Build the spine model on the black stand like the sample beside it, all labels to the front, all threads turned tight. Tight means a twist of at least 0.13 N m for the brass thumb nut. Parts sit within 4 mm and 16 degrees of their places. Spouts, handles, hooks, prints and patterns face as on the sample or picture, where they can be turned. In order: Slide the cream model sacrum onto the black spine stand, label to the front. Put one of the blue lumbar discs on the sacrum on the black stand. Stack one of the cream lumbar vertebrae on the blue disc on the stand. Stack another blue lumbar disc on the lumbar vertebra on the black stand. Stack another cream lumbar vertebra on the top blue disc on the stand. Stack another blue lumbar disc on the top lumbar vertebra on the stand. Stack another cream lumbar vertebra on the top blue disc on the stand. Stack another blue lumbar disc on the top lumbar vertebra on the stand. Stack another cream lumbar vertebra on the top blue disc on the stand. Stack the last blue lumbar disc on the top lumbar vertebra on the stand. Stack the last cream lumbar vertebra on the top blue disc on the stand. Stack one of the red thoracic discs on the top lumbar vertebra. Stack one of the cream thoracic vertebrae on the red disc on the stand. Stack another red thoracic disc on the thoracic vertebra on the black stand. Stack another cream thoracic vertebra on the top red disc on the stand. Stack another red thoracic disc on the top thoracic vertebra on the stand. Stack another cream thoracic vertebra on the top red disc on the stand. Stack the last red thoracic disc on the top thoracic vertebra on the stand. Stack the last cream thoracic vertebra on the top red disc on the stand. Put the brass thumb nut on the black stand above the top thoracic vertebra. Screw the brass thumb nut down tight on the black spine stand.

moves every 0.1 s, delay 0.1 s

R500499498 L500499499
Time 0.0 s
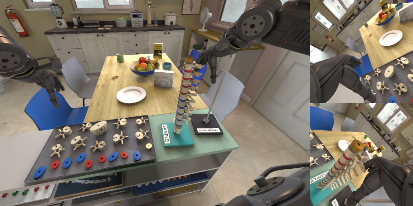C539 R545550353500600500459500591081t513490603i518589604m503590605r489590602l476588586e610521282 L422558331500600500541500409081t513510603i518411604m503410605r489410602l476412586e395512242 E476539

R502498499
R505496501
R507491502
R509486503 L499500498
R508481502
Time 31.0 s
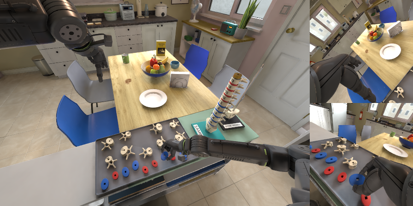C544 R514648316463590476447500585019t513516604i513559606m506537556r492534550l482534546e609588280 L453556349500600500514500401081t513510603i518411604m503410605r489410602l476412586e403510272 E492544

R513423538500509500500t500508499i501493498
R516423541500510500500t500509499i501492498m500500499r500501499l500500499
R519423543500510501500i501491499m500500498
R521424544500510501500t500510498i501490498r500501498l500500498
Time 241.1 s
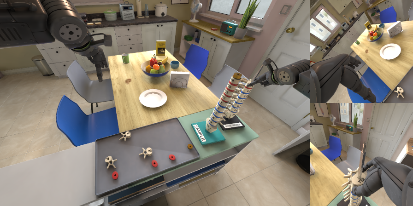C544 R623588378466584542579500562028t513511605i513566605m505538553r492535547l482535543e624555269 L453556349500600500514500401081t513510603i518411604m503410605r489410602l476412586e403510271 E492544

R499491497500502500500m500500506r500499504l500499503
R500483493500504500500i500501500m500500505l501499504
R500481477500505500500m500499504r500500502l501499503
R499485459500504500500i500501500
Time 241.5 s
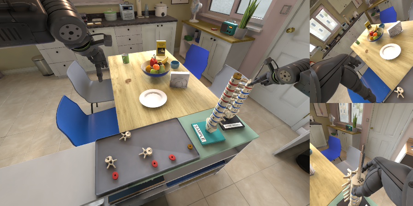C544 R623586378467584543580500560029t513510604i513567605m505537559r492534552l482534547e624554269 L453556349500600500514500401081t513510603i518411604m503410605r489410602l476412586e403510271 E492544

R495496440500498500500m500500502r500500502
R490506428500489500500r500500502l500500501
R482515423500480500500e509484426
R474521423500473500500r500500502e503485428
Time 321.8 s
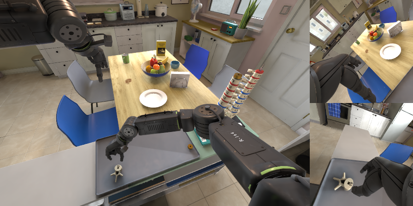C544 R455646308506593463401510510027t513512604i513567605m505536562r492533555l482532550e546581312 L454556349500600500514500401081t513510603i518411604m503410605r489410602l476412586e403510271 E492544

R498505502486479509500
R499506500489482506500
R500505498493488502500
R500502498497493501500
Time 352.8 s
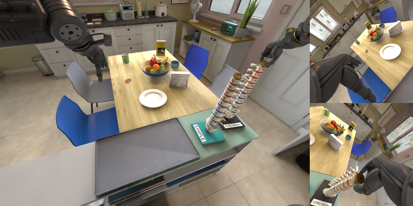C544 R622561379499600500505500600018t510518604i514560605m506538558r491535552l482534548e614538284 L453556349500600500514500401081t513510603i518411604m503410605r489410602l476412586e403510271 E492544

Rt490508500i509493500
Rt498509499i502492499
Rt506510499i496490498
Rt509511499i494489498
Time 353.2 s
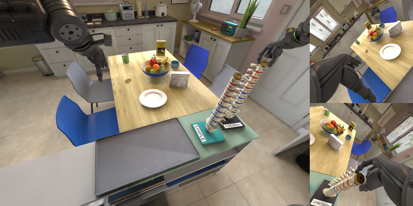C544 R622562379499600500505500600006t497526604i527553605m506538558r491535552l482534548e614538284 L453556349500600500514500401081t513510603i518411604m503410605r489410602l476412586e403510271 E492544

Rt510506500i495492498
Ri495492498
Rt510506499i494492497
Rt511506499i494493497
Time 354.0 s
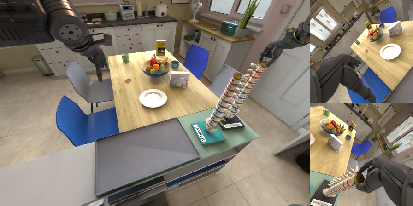C544 R622561379499600500505500600011t506523605i518556606m506538558r491535552l482534548e614538284 L453556349500600500514500401081t513510603i518411604m503410605r489410602l476412586e402510271 E492544

Ri497489497
Rt503499499i498500499
Rt501496500i499503500
Rt500496500i500504500
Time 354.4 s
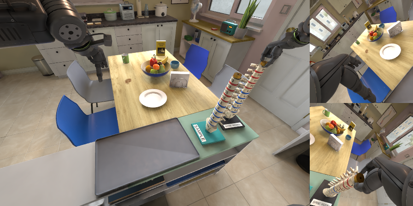C544 R622562379499600500505500600014t512521604i513558605m506538558r491535552l482534548e614538284 L453556349500600500514500401081t513510603i518411604m503410605r489410602l476412586e402510271 E492544

Rt496498500i504502500
Rt490501500i510499500
R499499499t486505500i513495500
Rt488507500i512493500
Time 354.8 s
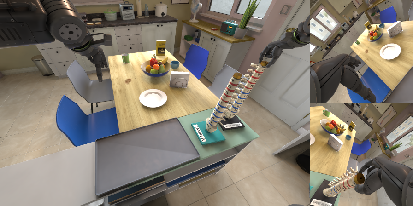C544 R622561379499600500505500600017t505519604i519560605m506538558r491535552l482534548e614538284 L453556349500600500514500401081t513510603i518411604m503410605r489410602l476412586e403510271 E492544

Rt495508499i505492499
Rt503510499i498491498
Rt508511499i494489498
Rt509507500i494492498
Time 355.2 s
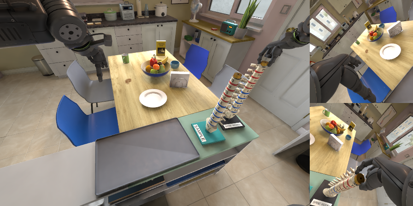C544 R622562379499600500505500600003t498528604i526551604m506538558r491535552l482534548e614538284 L453556349500600500514500401081t513510603i518411604m503410605r489410602l476412586e403510271 E492544

Rt509506500i495493498
Rt509506499i495493497
Rt510506499i495493497
Rt510507498i494493497
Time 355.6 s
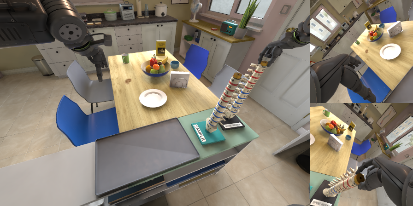C544 R622561379499600500505500600006t501527604i524552605m506538558r491535552l482534548e614538284 L453556349500600500514500401081t513510603i518411604m503410605r489410602l476412586e403510271 E492544

Rt511507498i494493497
Ri494493497
Rt510509497i495492497
Rt509510497i496491497
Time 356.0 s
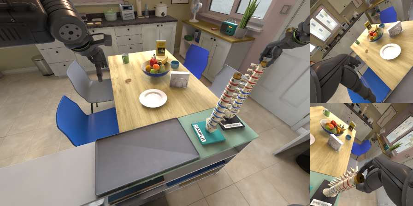C544 R622562379499600500505500600011t507523605i517555605m506538558r491535552l482534548e614538284 L453556349500600500514500401081t513510603i518411604m503410605r489410602l476412586e402510271 E492544

Rt504500500i497501500
Rt502498500i498503500
Rt500496499i499505500
Rt498497499i502503500
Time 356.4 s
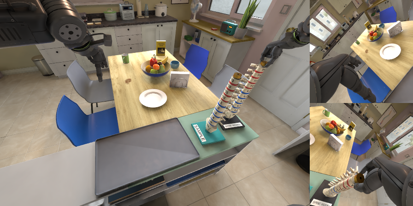C544 R622562379499600500505500600014t511521605i513558605m506538558r491535552l482534548e614538284 L453556349500600500514500401081t513510603i518411604m503410605r489410602l476412586e402510271 E492544

Rt493499500i508501500
Rt487503500i512496500
Rt487507500i513493500
Rt492508500i508493500
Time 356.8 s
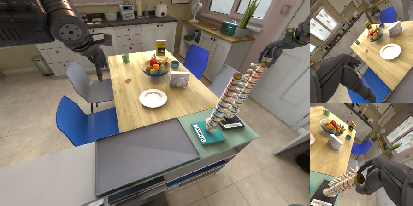C544 R622562379499600500505500600015t502520604i522558605m506538558r491535552l482534548e614538284 L453556349500600500514500401081t513510603i518411604m503410605r489410602l476412586e403510271 E492544

Rt500509500i501492499
Rt507511500i495490498
Rt508511499i493489497
Rt509506500i495493498
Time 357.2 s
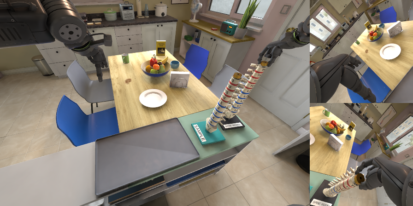C544 R622562379499600500505500600003t499528604i526550605m506538558r491535552l482534548e614538284 L453556349500600500514500401081t513510603i518411604m503410605r489410602l476412586e403510271 E492544

Rt509506499
Rt510506499i495494497
Rt510506498i494494497
Rt510507498i493494497
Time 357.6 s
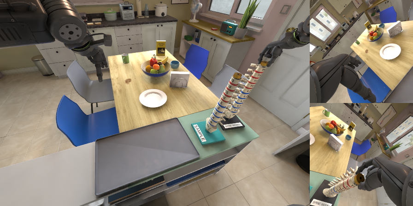C544 R622562379499600500505500600006t502526605i523552605m506538558r491535552l482534548e614538284 L453556349500600500514500401081t513510603i518411604m503410605r489410602l476412586e403510271 E492544

Rt511508497i494493497
Ri495492497
Rt509510497i496491497
Rt508511497
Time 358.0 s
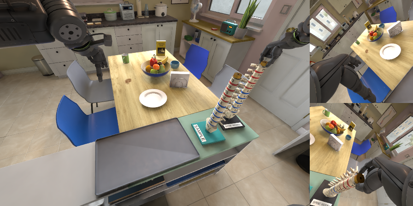C544 R622562379499600500505500600011t508523604i516556605m506538558r491535552l482534548e614538284 L453556349500600500514500401081t513510603i518411604m503410605r489410602l476412586e403510271 E492544

Rt503499500i498502500
Rt501496499i499505500
Ri500505500
Rt495498500i505502500
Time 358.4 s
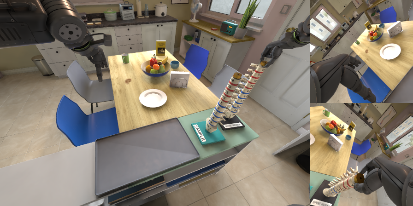C544 R622562379499600500505500600016t512520604i513559605m506538558r491535552l482534548e614538284 L453556349500600500514500401081t513510603i518411604m503410605r489410602l476412586e402510271 E492544

Rt489502500i511498500
Rt486506500i514494500
Rt489508500i510492500
Rt496508500i503492499
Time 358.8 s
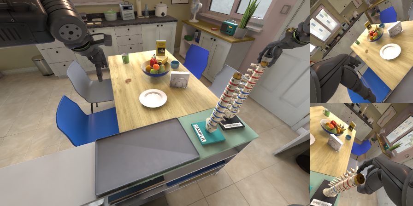C544 R622562379499600500505500600013t500522604i525557605m506538558r491535552l482534548e614538284 L453556349500600500514500401081t513510603i518411604m503410605r489410602l476412586e403510271 E492544

Rt504510500i497491499
Rt509511499i494490497
Rt510507500i495492498
Ri495493498
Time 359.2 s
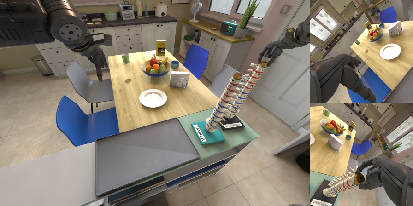C544 R622562379499600500505500600003t499528604i525551605m506538558r491535552l482534548e614538284 L453556349500600500514500401081t513510603i518411604m503410605r489410602l476412586e403510271 E492544

Rt509506499i495493498
Rt510506498i494493497
Rt511506498i494493497
Rt511507498i494493497
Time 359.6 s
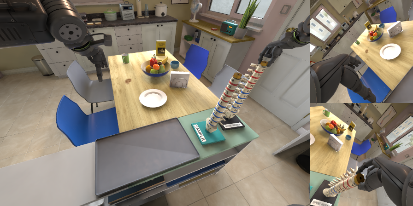C544 R622562379499600500505500600007t502525604i522553605m506538558r491535552l482534548e614538284 L453556349500600500514500401081t513510603i518411604m503410605r489410602l476412586e403510271 E492544

Rt511509497i494492497
Rt510510497i495491497
Rt509511497
Rt504500500i497501500
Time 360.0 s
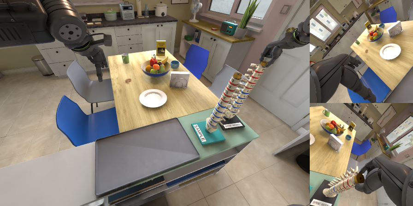C544 R622562379499600500505500600012t509522604i514556605m506538558r491535552l482534548e614538284 L453556349500600500514500401081t513510603i518411604m503410605r489410602l476412586e402510271 E492544

Rt502498500i499504500
Rt501497500i499504500
Rt497498499i503503499
Rt491500500i508500500
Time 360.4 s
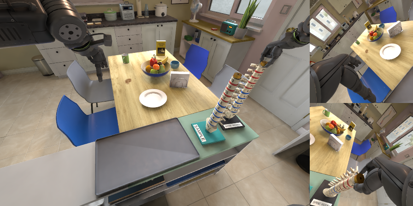C544 R622561379499600500505500600017t512519605i513560605m506538558r491535552l482534548e614538284 L453556349500600500514500401081t513510603i518411604m503410605r489410602l476412586e403510271 E492544

Rt487504500i513496500
Rt487507500i513493500
R499499498t494508500i507492500
Rt501510500i499491499
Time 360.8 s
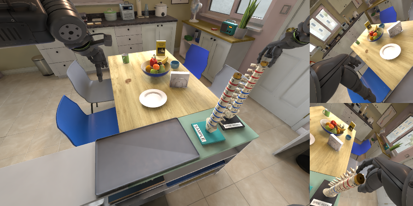C544 R622562379499600500505500600011t497523605i527556605m506538558r491535552l482534548e614538284 L453556349500600500514500401081t513510603i518411604m503410605r489410602l476412586e403510271 E492544

Rt508511499i494489498
Rt508510499i493490497
Rt509506499i495492497
Rt509506499i495493497
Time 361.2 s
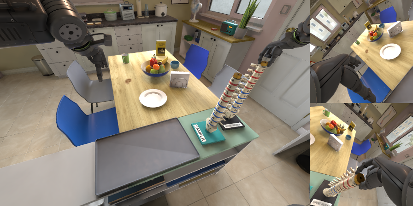C544 R622562379499600500505500600004t499528604i525551605m506538558r491535552l482534548e614538284 L453556349500600500514500401081t513510603i518411604m503410605r489410602l476412586e403510271 E492544

Rt510506499i495493497
Rt511507498i494493497
Rt511507498i493493497
Rt511508497
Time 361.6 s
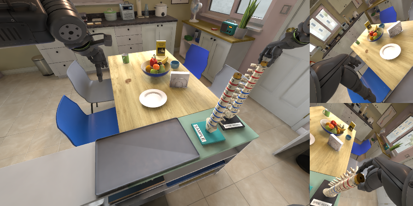C544 R622562379499600500505500600008t503525604i521554605m506538558r491535552l482534548e614538284 L453556349500600500514500401081t513510603i518411604m503410605r489410602l476412586e403510271 E492544

Rt510510497i494491497
Rt509511497
hold
Rt503499500i499502500
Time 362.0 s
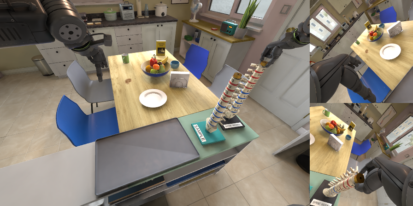C544 R622562379499600500505500600013t510522604i513557605m506538558r491535552l482534548e614539284 L453556349500600500514500401081t513510603i518411604m503410605r489410602l476412586e402510271 E492544

Rt501496500i499504500
Rt499496500i501503500
Rt494499500i506501500
Rt489503500i512497500
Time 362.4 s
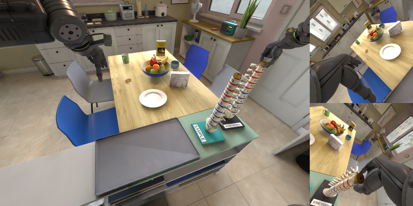C544 R622562379499600500505500600018t511518605i513560605m506538558r491535552l482534548e614539284 L453556349500600500514500401081t513510603i518411604m503410605r489410602l476412586e403510271 E492544

Rt486507500i513494500
Rt490508499i509493499
Rt498509499i502492499
Rt506510499i496490498
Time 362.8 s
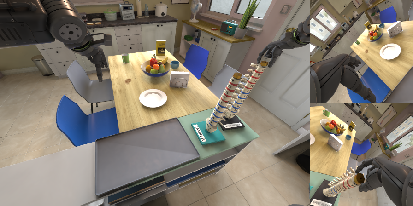C544 R622562379499600500505500600008t497525604i527554605m506538558r491535552l482534548e614538284 L453556349500600500514500401081t513510603i518411604m503410605r489410602l476412586e403510271 E492544

Rt509511499i494489498
Rt509506500i494492498
Rt510506500
Rt510506499i494493497
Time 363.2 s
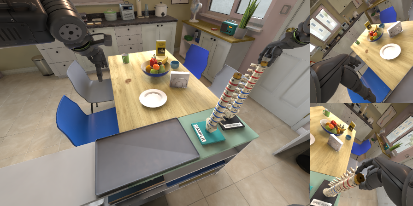C544 R622562379499600500505500600004t499528604i525552606m506538558r491535552l482534548e614538284 L453556349500600500514500401081t513510603i518411604m503410605r489410602l476412586e403510271 E492544

Rt510507499
Rt510507498i494492497
Rt510508498i494492497
Rt510509497i494491497
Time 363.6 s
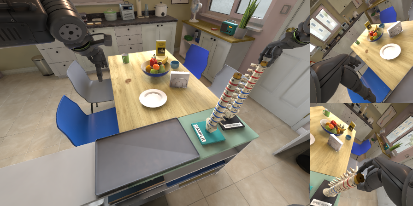C544 R622562379499600500505500600009t504524605i520555606m506538558r491535552l482534548e614538284 L453556349500600500514500401081t513510603i518411604m503410605r489410602l476412586e402510271 E492544

Rt509510497i495490497
Rt508511497i497490497
Rt503499499i498501499
R498499498t501496499i499504499
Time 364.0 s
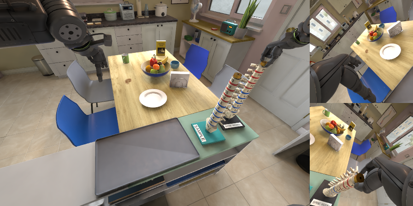C544 R622562379499600500505500600012t511523605i513556605m506538558r491535552l482534548e614538284 L453556349500600500514500401081t513510603i518411604m503410605r489410602l476412586e402510271 E492544

Ri500504500
Rt496497500i504502500
Rt490501500i510499500
Rt486505500i513495500
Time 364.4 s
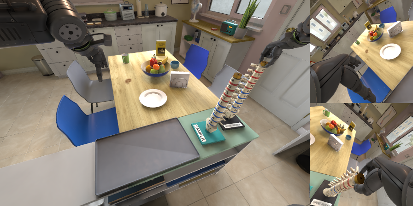C544 R622562379499600500505500600018t510519604i515560605m506538558r491535552l482534548e614539284 L453556349500600500514500401081t513510603i518411604m503410605r489410602l476412586e403510271 E492544

Rt488507500i512493500
Rt495508500i505492500
Rt503510500i498491499
Rt508511499i494489497
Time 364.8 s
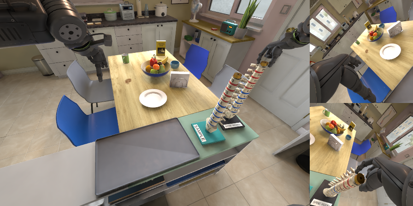C544 R622562379499600500505500600007t497526604i527552605m506538558r491535552l482534548e614539284 L453556349500600500514500401081t513510603i518411604m503410605r489410602l476412586e403510271 E492544

Rt510507500
Ri495493498
hold
Rt509506499i494494498
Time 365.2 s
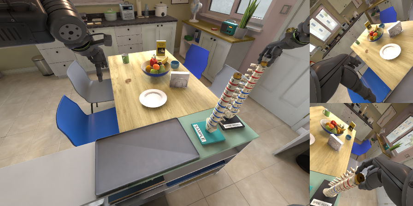C544 R622562379499600500505500600004t500527605i525551605m506538558r491535552l482534548e614539284 L453556349500600500514500401081t513510603i518411604m503410605r489410602l476412586e402510271 E492544

Rt510506498i494493497
Rt511507498i493493497
Rt511508497i494492497
Rt510509497i495492497
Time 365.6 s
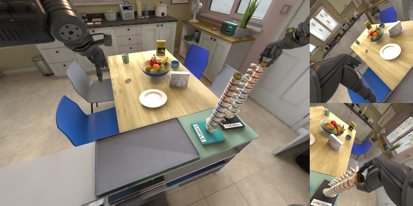C544 R622562379499600500505500600010t505524605i519555606m506538558r491535552l482534548e614539284 L453556349500600500514500401081t513510603i518411604m503410605r489410602l476412586e403510271 E492544

Rt509510497i497491497
Rt504500500i497501500
Rt502497500i498503500
Rt501496500i499504500
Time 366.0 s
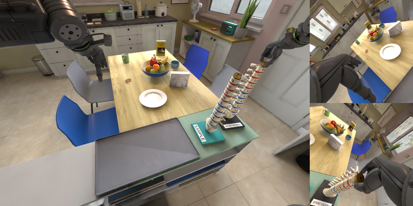C544 R622562379499600500505500600013t512522605i513557606m506538558r491535552l482534548e614539284 L453556349500600500514500401081t513510603i518411604m503410605r489410602l476412586e402510271 E492544

Rt498497499i502503499
Rt492499499i507501499
Rt487503500i512497500
Rt486507500i513494500
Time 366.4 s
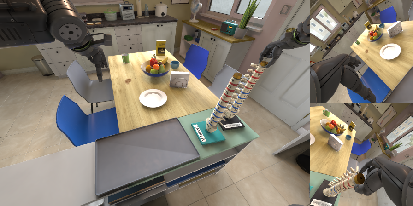C544 R622562379499600500505500600017t507519604i517560605m506538558r491535552l482534548e614539284 L453556349500600500514500401081t513510603i518411604m503410605r489410602l476412586e403510271 E492544

Rt492508500i508492500
Rt500509500i501491499
Rt507511499i495490498
Rt509511499i494490497
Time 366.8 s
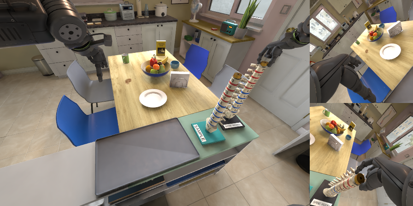C544 R622562379499600500505500600004t498528604i527551605m506538558r491535552l482534548e614539284 L453556349500600500514500401081t513510603i518411604m503410605r489410602l476412586e403510271 E492544

Rt509506500i495493498
R499499499i495493498
Rt509505499i494494498
Rt510506498i494493497
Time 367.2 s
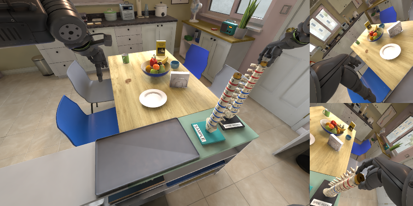C544 R622562379499600500505500600005t501527605i524552605m506538558r491535552l482534548e614539284 L453556349500600500514500401081t513510603i518411604m503410605r489410602l476412586e403510271 E492544

Rt511507498i494493497
Rt511508497i495493497
Rt511509497i495492497
Ri495491497
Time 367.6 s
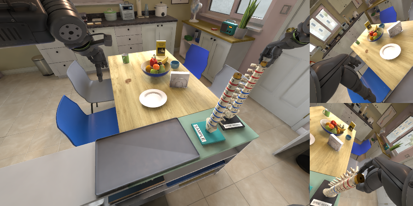C544 R622562379499600500505500600011t507523604i518555605m506538558r491535552l482534548e614539284 L453556349500600500514500401081t513510603i518411604m503410605r489410602l476412586e403510271 E492544

Rt507511497
Rt502499500i498502500
Rt501496500i500505500
Rt499496500
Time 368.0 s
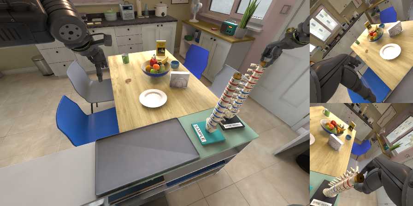C544 R622562379499600500505500600014t512521605i512557605m506538558r491535552l482534548e614539284 L453556349500600500514500401081t513510603i518411604m503410605r489410602l476412586e403510271 E492544

Rt495498500i505502500
Rt489502500i511498500
Rt486506500i514494500
Rt489508500i510493500
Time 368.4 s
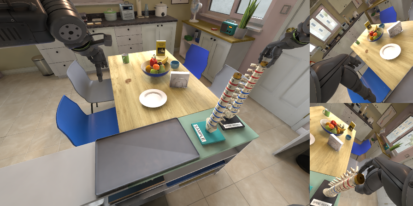C544 R622562379499600500505500600017t504519605i520559605m506538558r491535552l482534548e614539284 L453556349500600500514500401081t513510603i518411604m503410605r489410602l476412586e403510271 E492544

Rt496509499i503492499
Rt505511499i497491498
Rt509511499i494489498
Rt510507500i495492498
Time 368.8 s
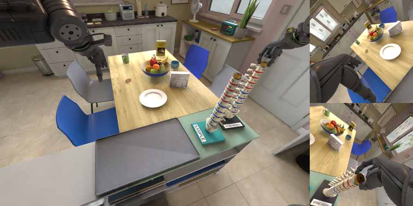C544 R622562379499600500505500600004t498528604i526551605m506538558r491535552l482534548e614539284 L453556349500600500514500401081t513510603i518411604m503410605r489410602l476412586e403510271 E492544

Ri495493498
Rt509506499i494493497
Rt510506498i494493497
Rt511507498i494493497
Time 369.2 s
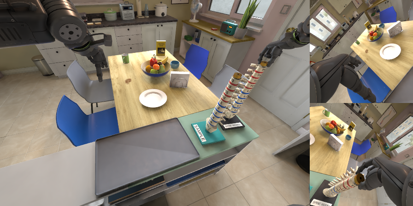C544 R622562379499600500505500600006t501526605i523552605m506538558r491535552l482534548e614539284 L453556349500600500514500401081t513510603i518411604m503410605r489410602l476412586e403510271 E492544

Rt511508498i494493497
Rt511509497i494492497
Rt510510497i495491497
Rt509511497
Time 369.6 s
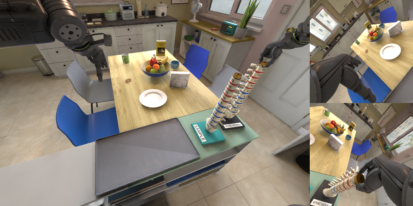C544 R622562379499600500505500600012t507522605i516556605m506538558r491535552l482534548e614539284 L453556349500600500514500401081t513510603i518411604m503410605r489410602l476412586e403510271 E492544

Rt504501500i498500500
Rt503498500i499503500
Rt502497500i500504500
Rt498498499i503503499
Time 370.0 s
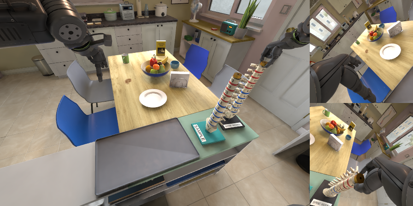C544 R622562379499600500505500600016t511520605i513559605m506538558r491535552l482534548e614539284 L453556349500600500514500401081t513510603i518411604m503410605r489410602l476412586e402510271 E492544

Rt491500500i508500500
Rt486504500i512496500
Rt487507500i513493500
R499499498t493509499i507492499
